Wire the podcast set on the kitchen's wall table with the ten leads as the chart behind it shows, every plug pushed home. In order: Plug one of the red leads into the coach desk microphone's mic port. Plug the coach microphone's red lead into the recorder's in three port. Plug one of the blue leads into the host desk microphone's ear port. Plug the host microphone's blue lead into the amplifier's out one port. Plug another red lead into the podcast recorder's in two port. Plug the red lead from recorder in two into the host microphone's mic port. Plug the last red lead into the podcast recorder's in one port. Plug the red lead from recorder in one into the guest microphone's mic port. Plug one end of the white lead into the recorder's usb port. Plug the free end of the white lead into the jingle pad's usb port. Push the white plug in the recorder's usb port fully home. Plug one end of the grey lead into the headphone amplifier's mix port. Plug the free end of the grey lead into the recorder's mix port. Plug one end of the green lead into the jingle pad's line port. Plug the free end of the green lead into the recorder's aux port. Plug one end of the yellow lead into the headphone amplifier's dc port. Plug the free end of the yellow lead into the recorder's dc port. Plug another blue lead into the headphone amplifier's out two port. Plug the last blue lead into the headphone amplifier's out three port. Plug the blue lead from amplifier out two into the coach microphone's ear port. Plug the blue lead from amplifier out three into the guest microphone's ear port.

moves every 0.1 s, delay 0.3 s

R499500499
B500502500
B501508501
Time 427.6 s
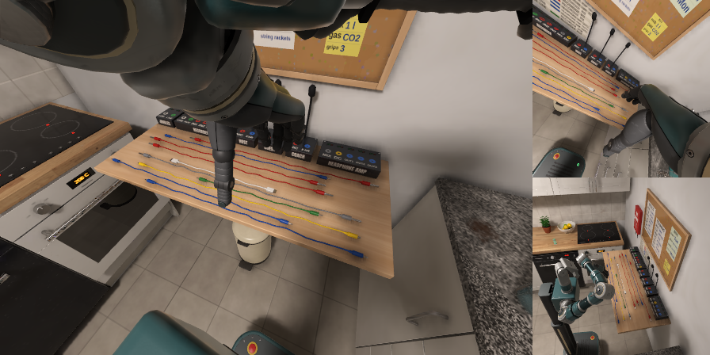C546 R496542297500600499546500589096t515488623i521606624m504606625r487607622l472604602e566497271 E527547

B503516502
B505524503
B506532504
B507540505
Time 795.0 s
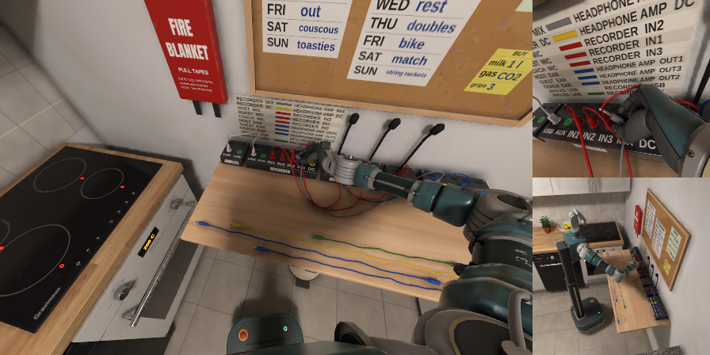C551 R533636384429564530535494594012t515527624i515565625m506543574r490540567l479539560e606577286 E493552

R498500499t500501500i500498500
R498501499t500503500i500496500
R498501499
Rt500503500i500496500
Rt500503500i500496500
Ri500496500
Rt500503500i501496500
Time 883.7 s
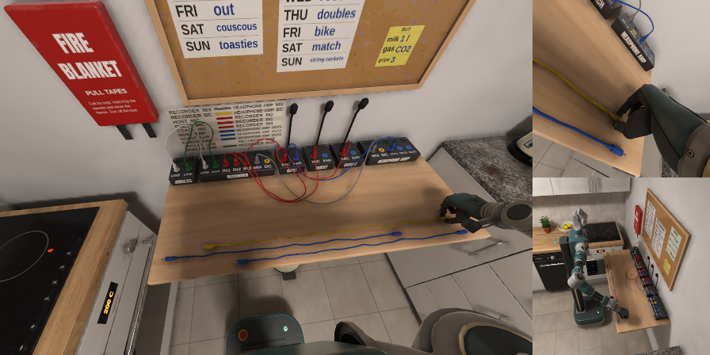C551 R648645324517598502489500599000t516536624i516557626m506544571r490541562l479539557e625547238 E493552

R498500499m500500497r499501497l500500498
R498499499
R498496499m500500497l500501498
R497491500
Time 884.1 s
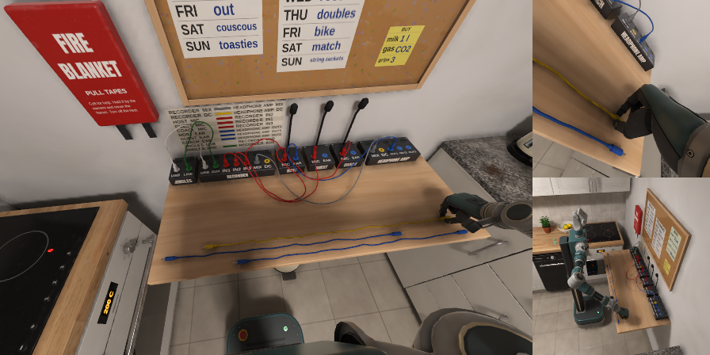C551 R648645324518598502489500599000t516536624i516557626m506544567r491540559l479539554e625547238 E493552

R496484504501499500500m500501497r500501499
R494478509502497500500
R492472515502496501500r500501499l500501499
R490469520503496501500
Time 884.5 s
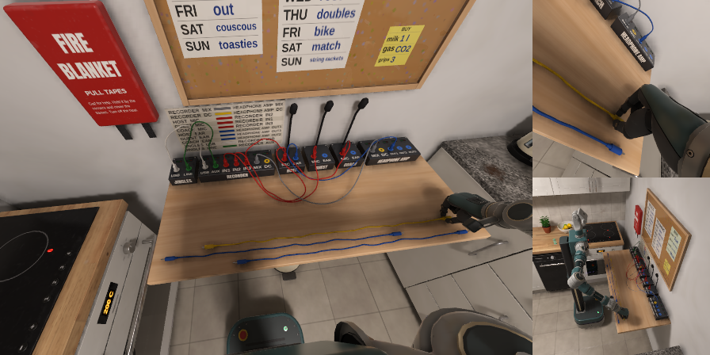C551 R648643324517598502489500599000t516536624i517557626m506544564r490541557l479540552e624546236 E493552

R488472525503496501500
R486479530504495501500
R484488535504495501500
R483495538504495501500
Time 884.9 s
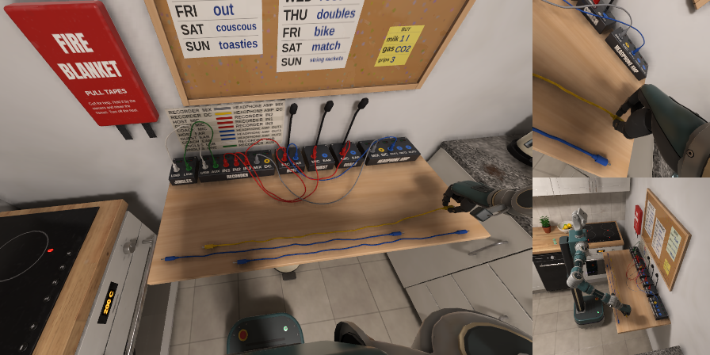C551 R645632331516598506483496599000t516536624i517556626m506545563r490542556l478541551e624545236 E493552

R482498539504495501500
R482499539504495501500
R482499539504495501500
R482499539504495501500
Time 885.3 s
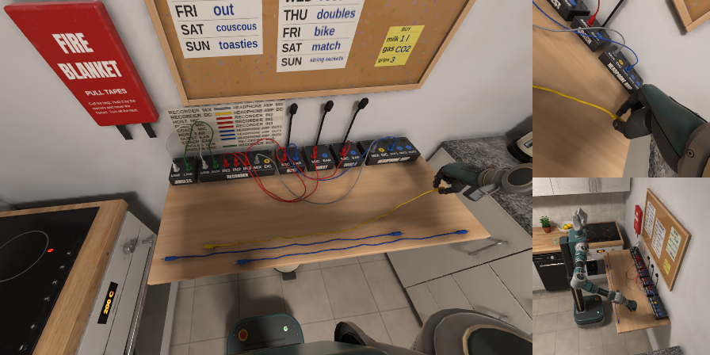C551 R640628346514598512476491597000t516536624i517556626m506545563r490542556l478541551e624550245 E493552

R482499538504495501500
R482499538504495501500
R483499538504495501500
R483499538504495501500
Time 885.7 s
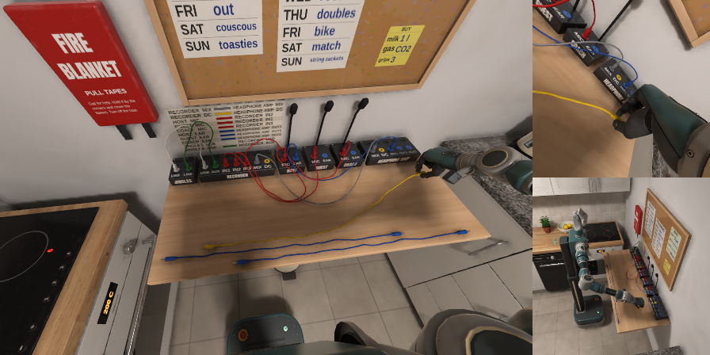C551 R633628363511598518470486594000t516536624i517556626m506545563r490542556l478541551e622555258 E493552

R484501535503495501500
R486504529503496500500
R490506520503498500500e488510525
R494506510502499500500e491507515
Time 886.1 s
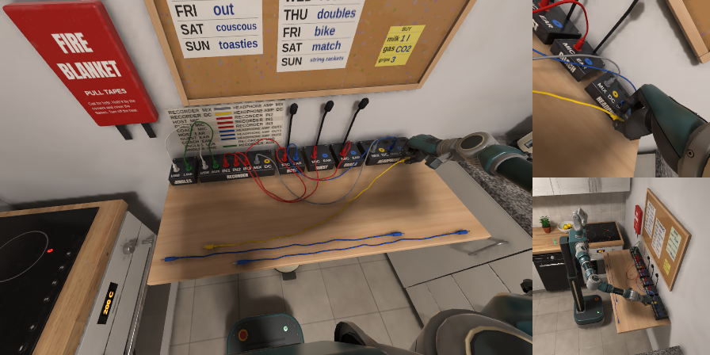C551 R627628377508597523464481591000t516536624i517556626m506545563r490542556l478541551e619560268 E493552

R497503504
hold
Rt502510497r500501499l500501500
hold
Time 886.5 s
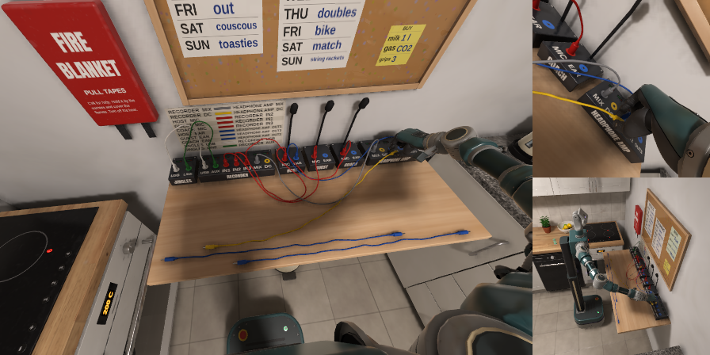C551 R624631387506596527460478589000t516536624i517556626m506545563r490542556l478541551e614564277 E493552

hold
hold
hold
hold
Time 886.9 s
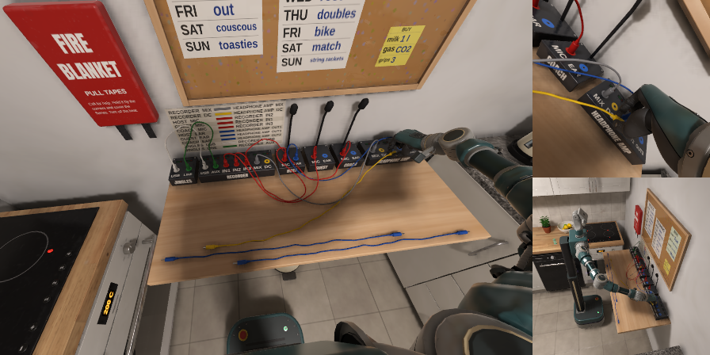C551 R623632387506596527460478589000t516536624i517556626m506545563r490543556l478542551e614565278 E493552

R498498498
hold
R499498498
R499498498
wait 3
Rt502507498i501492497m500500501r500500501
Ri500494498l501499501e498508500
Rt501506499m500499502r500499502l501499502e498513500
Rt500505499i500495499m500499503r500499503l501499502e498514499
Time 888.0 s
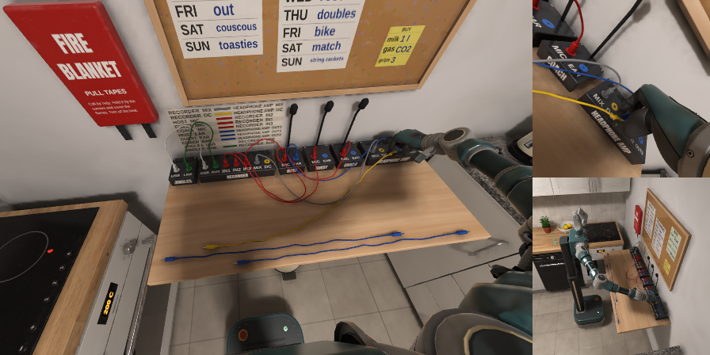C551 R624632387506596527460478589000t516536624i517556626m506545563r490543556l478542551e614564278 E493552

Rm500499503r500499503l501499502e497514499
R498499498t500504499m500499503l500499502e497514500
Ri501495498m500500503r500499502l500499502e496515499
Rm500500502
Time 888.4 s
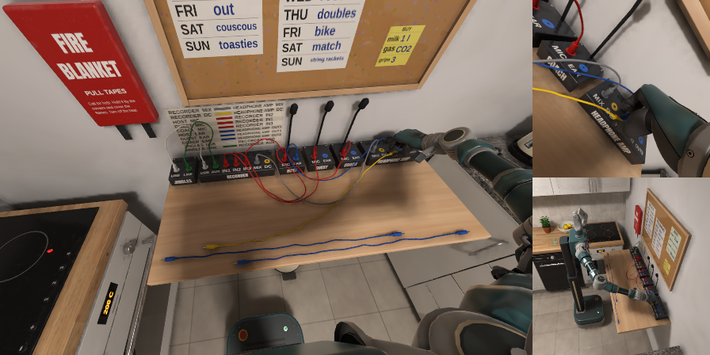C551 R624631387506596527460478589000t517535625i516557626m506544565r490542558l478541553e614568276 E493552

R499499498e496514502
Ri500496499m500500501r500500501l501500501e495516502
Re493520500
R499499498e493518501
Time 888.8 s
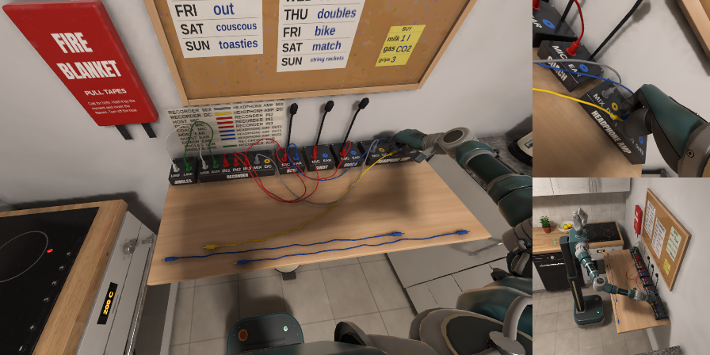C551 R623631387506596527460478589000t516535625i516557626m506544568r490541561l478540555e613573275 E493552

R499500498t500504499r500500501e493516503
R500503499e493512505
R500506500500501500500e493509507
R500508500
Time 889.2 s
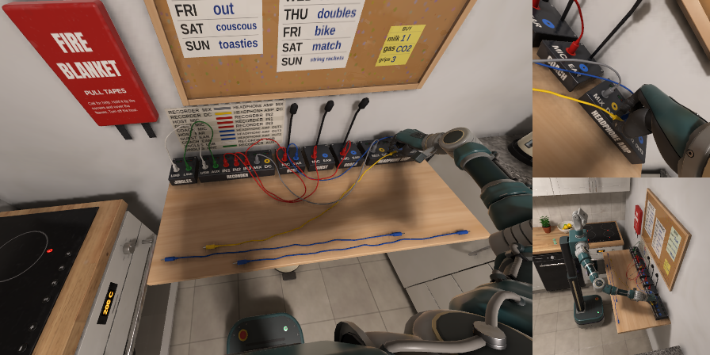C551 R623631387506596527460478589000t516535625i516557626m506544569r490541561l479540556e612578275 E493552

R499506500500501499500
R498505499
R498506499500500498500
R498506499502501494500
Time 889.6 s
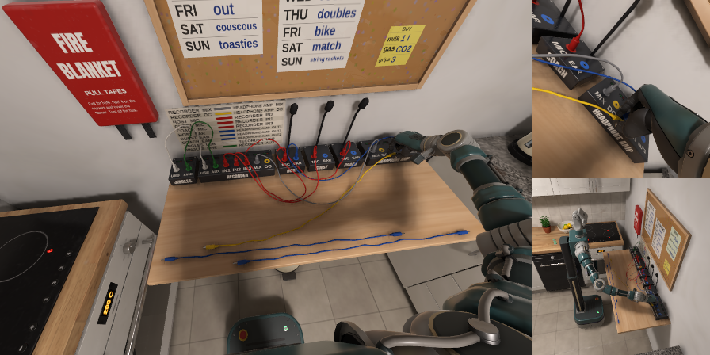C551 R624634388506596527461477589000t516535625i516557626m506544569r490541562l479540556e610582276 E493552

R497506498505503488500
R497504497506504484500
R497504497507504484500
R496504498507504484500
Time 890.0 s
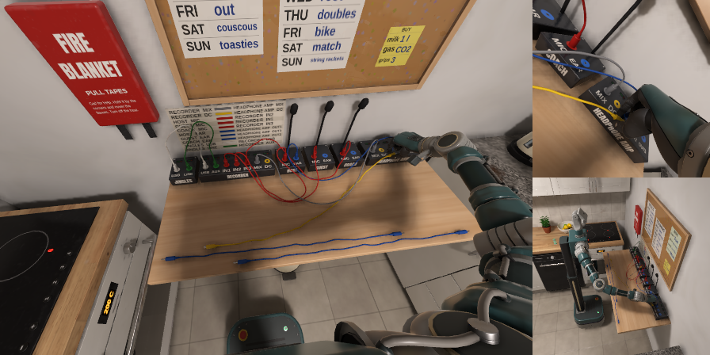C551 R624635388512595529461478589001t516535625i516558626m506544569r490541562l479540556e611582274 E493552

R495504498507503484500
R494504497507503484500
R495504497507504484500
R496504497506504485500
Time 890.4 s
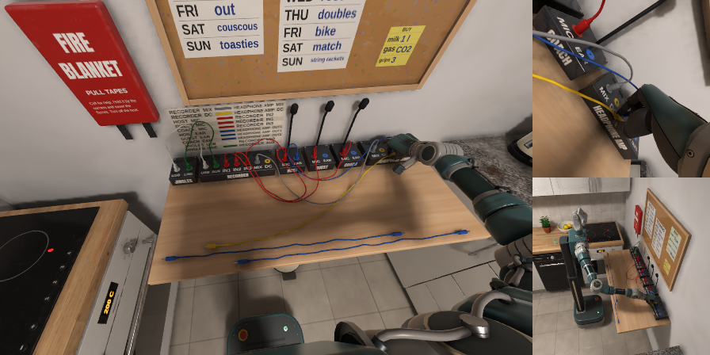C551 R624635388532588536461478589001t516535625i516558627m506544569r490541562l479540556e614580270 E493552

R496504498505503486500
R498503498504502491500
R499502498502501496500
hold
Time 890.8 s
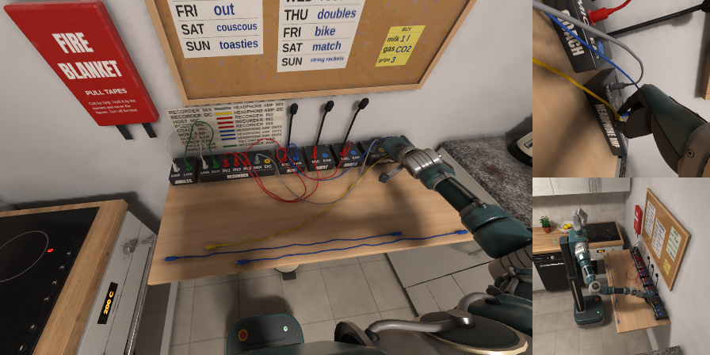C551 R623636388552575542461477589001t516535625i516558627m506544569r490541562l479540556e612587266 E493552

hold
R499499498t500506498i501493498m500500501l500500501
R499496498t501510497i502489496m500500499r500500499l500500499
R499491497t501513496i502486495m500500497r500500497l500501498
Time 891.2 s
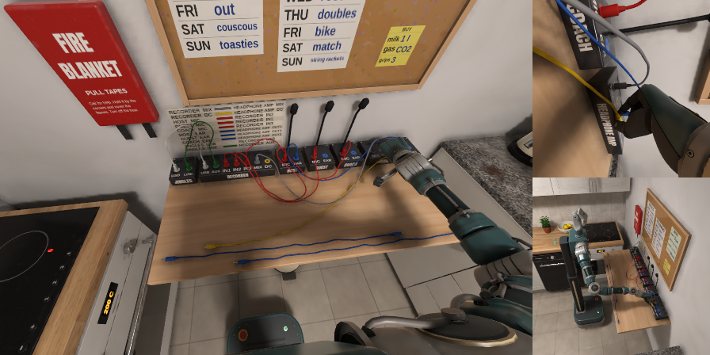C551 R623636388558569544460477589001t516535625i516558627m506544569r490541562l479540556e610592264 E493552

R498486496t501510497i502490497
R498482493501501502500t501507498i501493498m500500497r500500497l500501498
R499481490502502504500r500501499
R500484490504505507500
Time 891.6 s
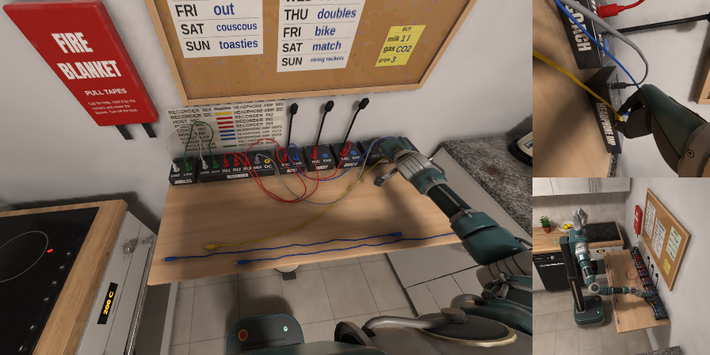C551 R623634387558569543460478589000t516535625i516557626m506544568r490541560l479540555e611590263 E493552

R501488491505507510500
R500492493506509513500
R500492494507510514500
R499493494507511515500
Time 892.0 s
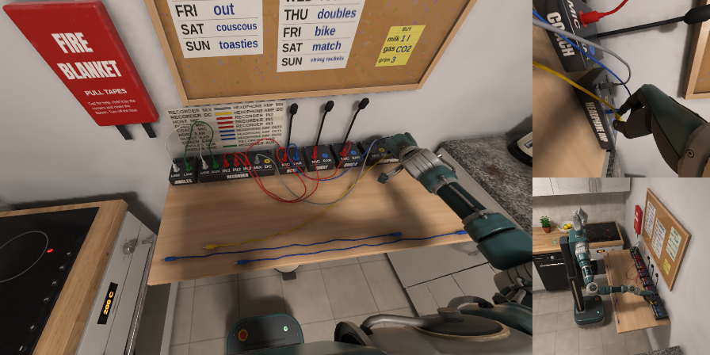C551 R623628384555571543466472590001t516535625i516558626m506544566r490542559l478541553e613588259 E493552

R500493494507511515500
R500493494507511515500
R500493494507511514500
R500494493507511514500
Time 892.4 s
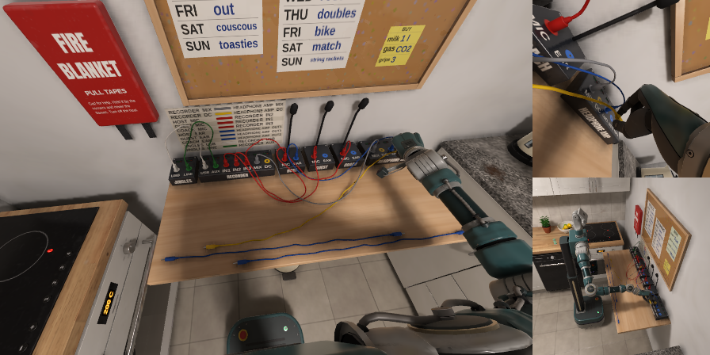C551 R623625382546578543486458590001t516535625i516557626m506544566r490542559l478541553e611594256 E493552

R500494493507510514500
R500494493507510514500
R500494494507511515500
R499495494507511515500
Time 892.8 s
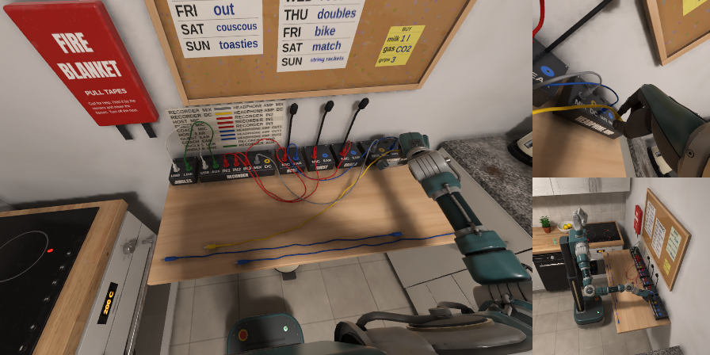C551 R623623380536582545510449586001t516535625i516557626m506544566r490542559l478541553e607601254 E493552

R498495495507511514500
R497497497507511514500
R496499499507510514500
R497502501507510515500
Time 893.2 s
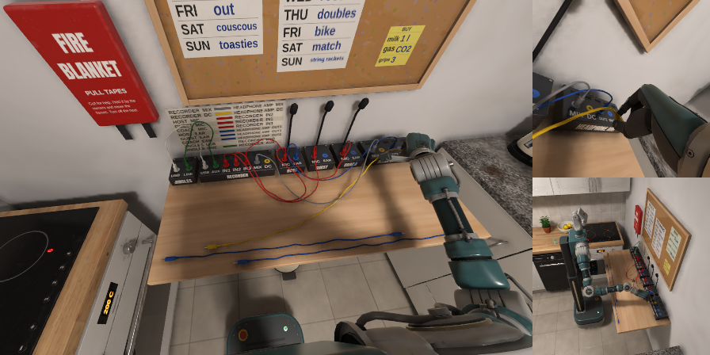C551 R623621378525584548533446577001t516535625i516557626m506544566r490542559l478541553e601609254 E493552

R498503503507511515500
R498503504507511515500
R498502504507511514500
R498503504507511514500
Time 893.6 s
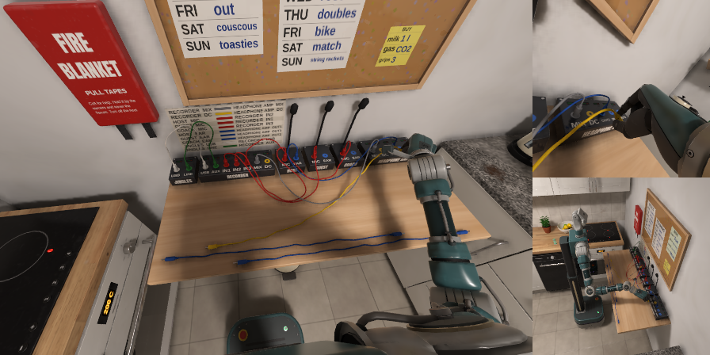C551 R622620379516583553552447567001t516535625i516557626m506544566r490542559l478541553e594615256 E493552

R498503504507510514500
R498503504507510514500
R498503504507511514500e481506514
R498503504507511515500e481505515
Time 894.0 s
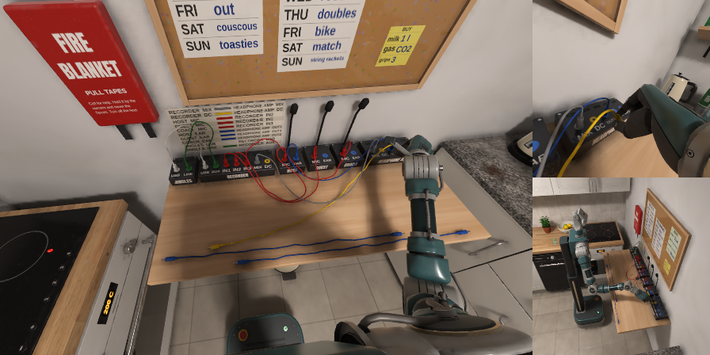C551 R621622381507580559572455553001t516535625i516557626m506544566r490542559l478541553e584621261 E493552

R498504504507511515500
R498503504507511514500
R497503504507511514500
R497503504506510514500
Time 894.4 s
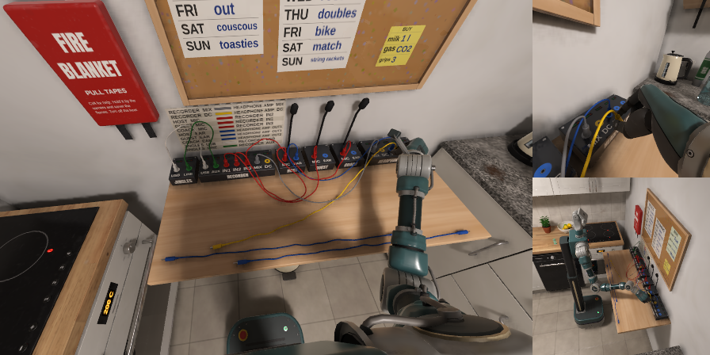C551 R621623384499574567588469535001t516535625i516557626m506544566r490542559l478541553e573624268 E493552

R497503504506509513500
R498502503505507510500
R499501501503505506500
R499500500501503503500
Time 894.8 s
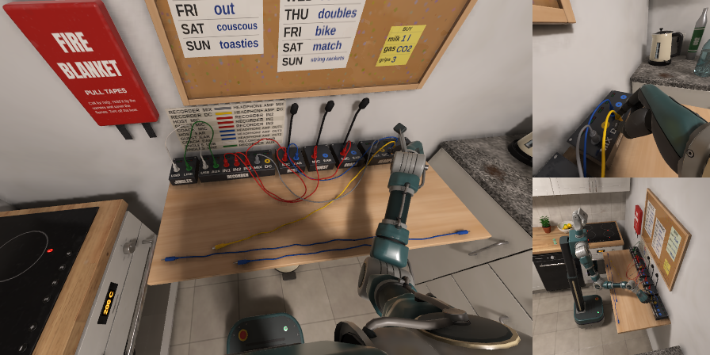C551 R620624386495567574597485519001t515535625i516557626m506544566r490542559l478541553e565625274 E493552

R499499499
R499499498500500500500
hold
hold
